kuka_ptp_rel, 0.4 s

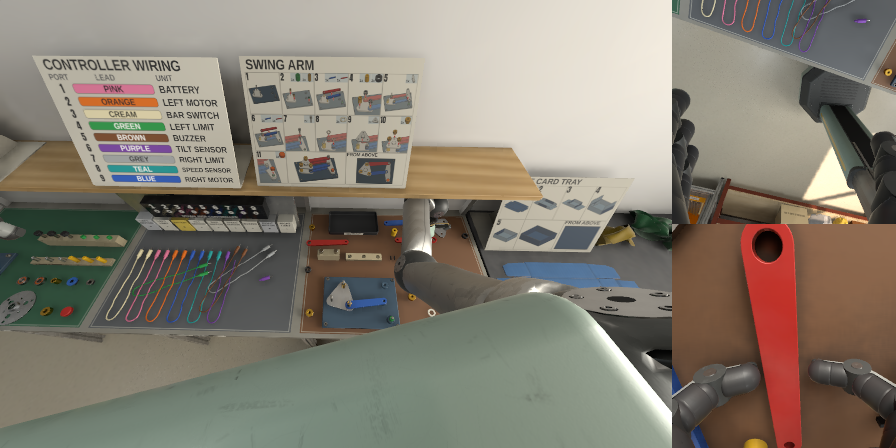R joints 31 -3 38 59 70 -69 92, 500 -441 801, 0 0 -100, -98 22 0, 31, tips 0 -25 129, 23 102 129, 0 24 131, -23 103 129. L joints 9 139 5 117 -77 50 -148, 361 428 1379, 0 0 -100, 0 -100 0, 126, tips 0 76 145, 23 -74 147, 0 -74 147, -23 -74 147. Torso joints 899. Base. Head -13 56. Camera 123 -15 1613, 54 -13 -83, -22 -97 0

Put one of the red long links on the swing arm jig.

R: GRIP(18.9)
R: SET_thumb({thumb_x 0.0, thumb_y 5.0, thumb_z -0.1})
R: SET_middle({middle_x 0.0, middle_y -7.8, middle_z -0.1})
